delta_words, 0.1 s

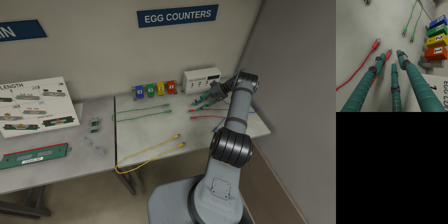R 184 755 667, -70 71 -1, -71 -70 0, 41. Base. Camera 809, 0 78 63, 100 0 0

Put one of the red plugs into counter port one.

R down 1 away 1 B500500500
